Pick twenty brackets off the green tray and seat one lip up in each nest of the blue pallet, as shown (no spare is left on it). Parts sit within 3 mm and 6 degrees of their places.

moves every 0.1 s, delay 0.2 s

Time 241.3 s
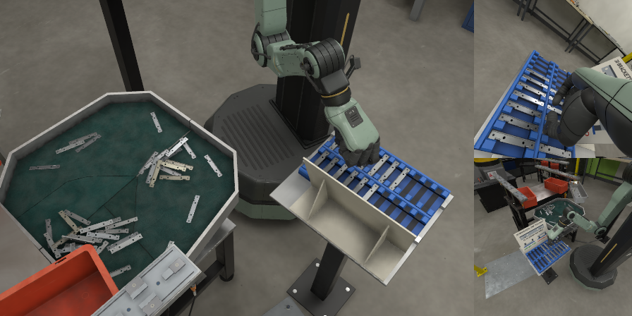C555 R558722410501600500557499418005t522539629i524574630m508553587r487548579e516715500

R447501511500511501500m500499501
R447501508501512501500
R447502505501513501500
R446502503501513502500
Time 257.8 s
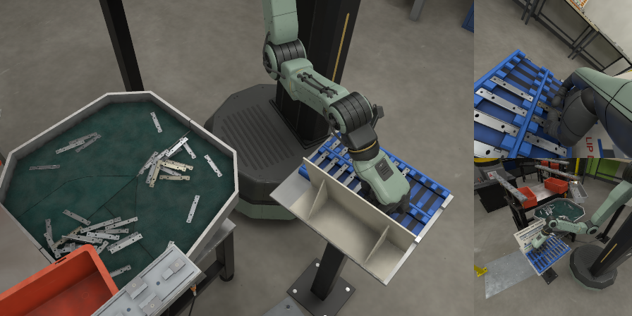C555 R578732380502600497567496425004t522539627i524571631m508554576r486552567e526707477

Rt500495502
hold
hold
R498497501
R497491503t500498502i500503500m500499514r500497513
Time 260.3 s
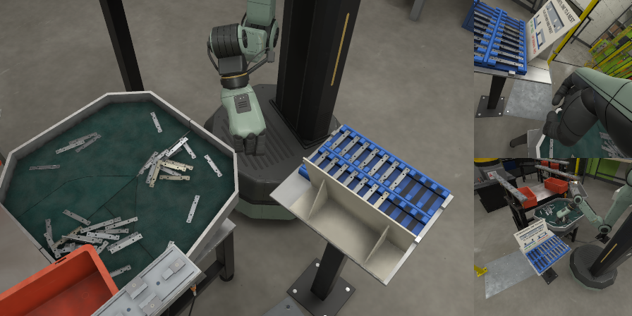C555 R500724416501600500524499403006t522538628i524574631m508552589r486549580e510716512

R448502488500511502500
R448502488500511502500
R448503487500510501500
R448504487500510501500
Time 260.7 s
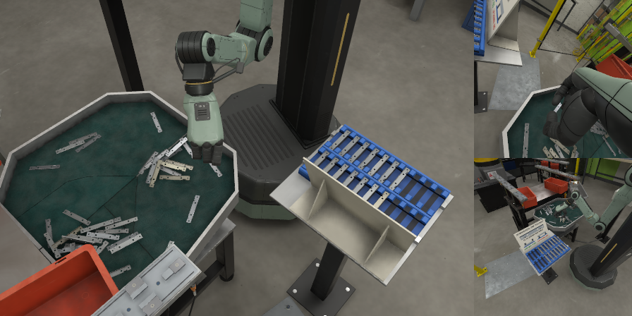C555 R474725410501600500506500400006t522538628i524574631m508552589r486549580e503715502

R448505488500511501500
R448505488499511501500
R448506488499510501500
R448508488500510501500
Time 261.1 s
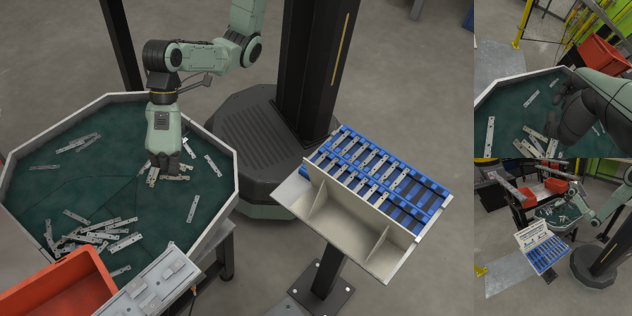C555 R454727405501600500492500400006t522538628i524574631m508552589r486549580e497713496

R448509488500510502500
R449510488500509502500
R450511489499509501500
R449511489499509501500
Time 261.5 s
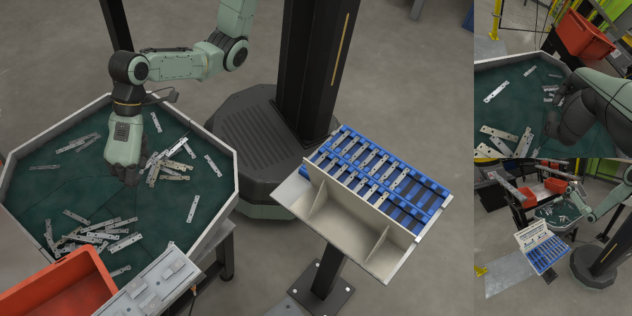C555 R432731399501600501478501403006t522538628i524574631m508552589r486549580e487709489

R449511488500509501500
R449511488500509501500
R451511489499508502500
R454510490499507502500
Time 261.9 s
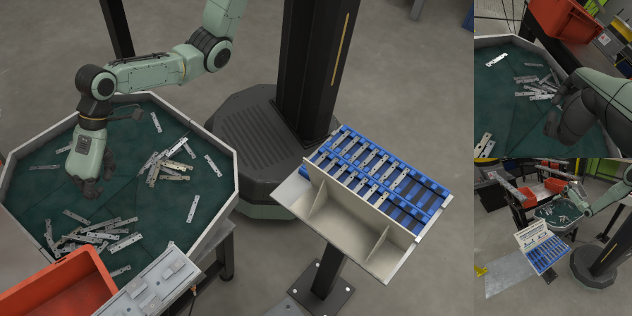C555 R410736394501600501465501406006t522538628i524574631m508552589r486549580e476703482

R460508491499506501500
R465507492499504501500
R471506493
R478504495
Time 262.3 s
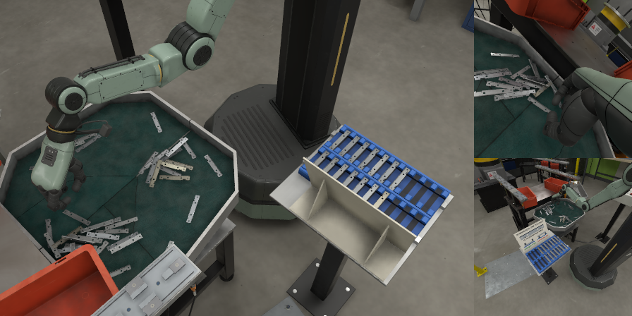C555 R389741389501600500456501410006t522538628i524574631m508552589r486549580e462693474

R488502498
hold
R500500500
hold
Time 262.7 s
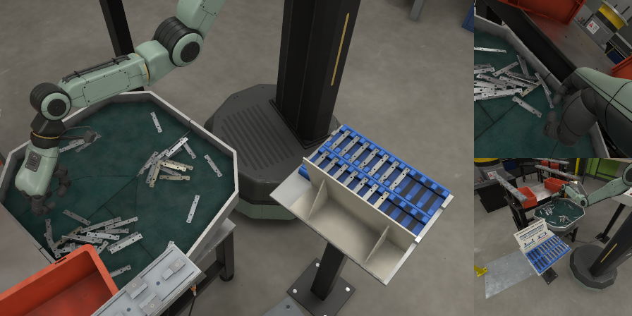C555 R383742387501600500456500410006t522538628i524574631m508552589r486549580e458689472

R501501499
R508506495
R515512492499501501500
R518516490
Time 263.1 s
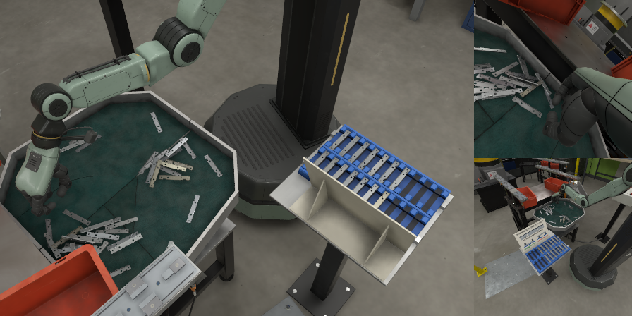C555 R385743386500600500456500410006t522538628i524574631m508552589r486549580e459689472

R518517490498500501500
R514517492
R509517496499500501500
R505515498
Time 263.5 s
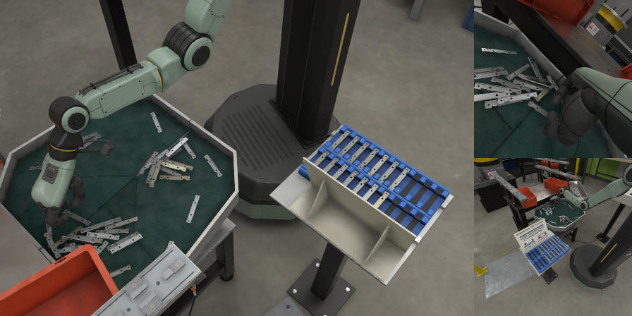C555 R392750382499600498455497411006t522538628i524574631m508552589r486549580e464693472

R502511499
R500505500499500500500
hold
Ri500499500
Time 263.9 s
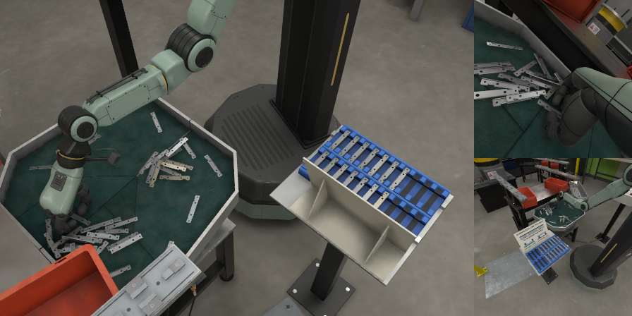C555 R393755382498600497455497411006t522538628i524574630m508552589r486549580e465694472

Rt500502499i500496499m500500498r500500497
Rt500504498i500494498m500500496r500500496
R500501500t501505498i501495498
R500497500i501496499m500500496r500500497
R500493500t500503500m500500496r500500497
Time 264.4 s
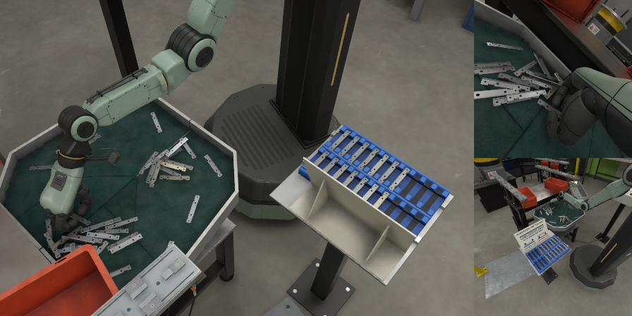C555 R393755382498600497455496411001t522541627i524570629m508552586r486549577e465694472

R500489500i500497499m500500496r500500497
R500485500t500504499i500496499m500500496r500501497
R500481500t500505499m500500496r500501497
R500479500t501505498i501495499r500501497
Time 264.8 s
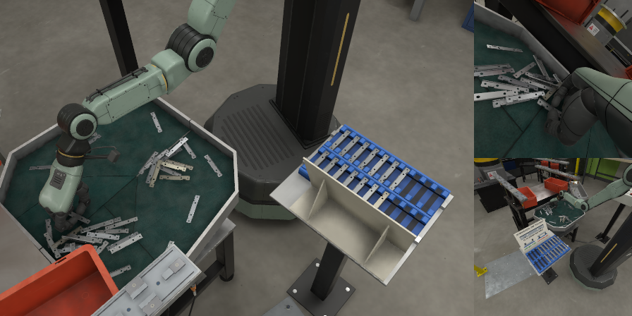C555 R393752382498600497455496411000t522542628i525569629m508552582r486549574e465694472

R500486500t501506498i501495498m500500497r500501497
Rm500501497r500501497
R500500500i501494497
hold
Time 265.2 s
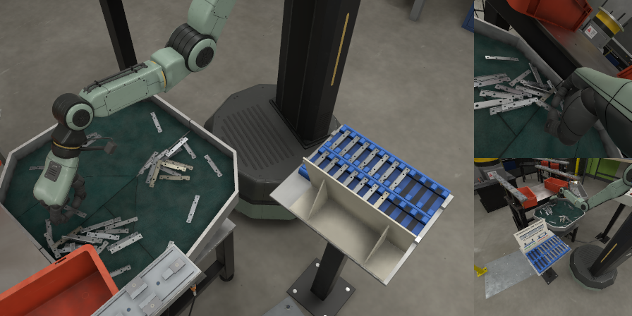C555 R393745382498600497455496411000t522542628i525568630m508553578r486550570e465694472

R502499500
R513496503
R526493507500499500500
R537490509500497500500
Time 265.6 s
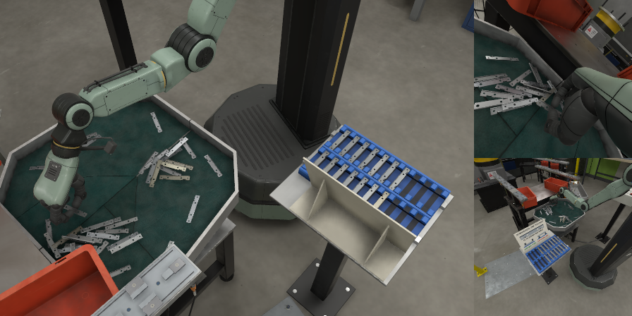C555 R394745382498600497455496411000t522542629i525568630m508553576r486551568e466694472

R543488510500494499500
R547487512501492499500
R549487512501492499500
R550487512500492499500
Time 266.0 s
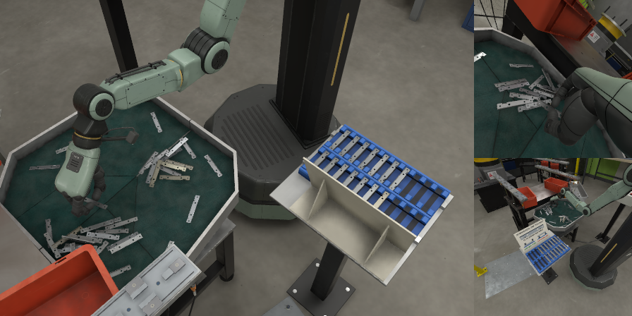C555 R409740386498600496459496409000t522542629i525568630m508553576r486551568e475702479

R550487512500491499500
R550487512501490499500
R550487512501490499500
R550488512501490498500
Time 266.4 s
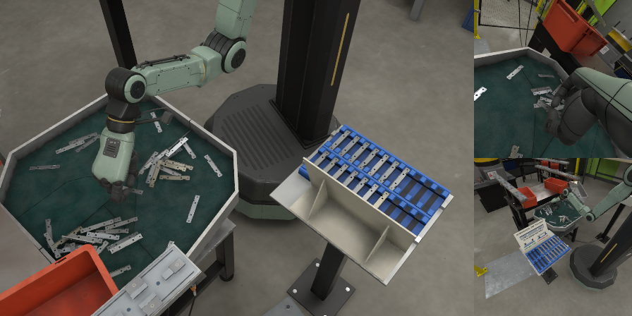C555 R430734391498600495471495404000t522542629i525568630m508553576r486551568e487709487

R550489512501490498500
R550491512501490499500
R551492512501489499500
R551493512500489499500
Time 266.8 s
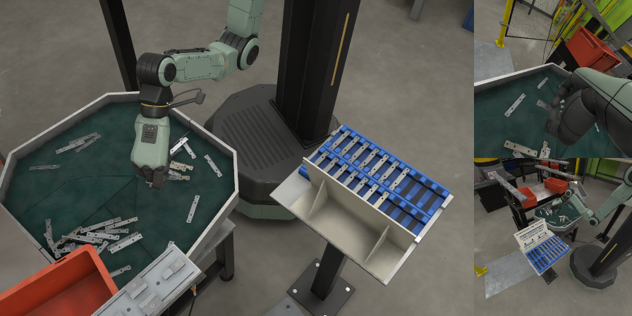C555 R452728397499600496485496401000t522542629i525568630m508553576r486551568e495712493

R551495512500489499500t502507496i501495498m500501500r500501499
R552496513501489498500
R551497512501489498500
R551498512501489499500
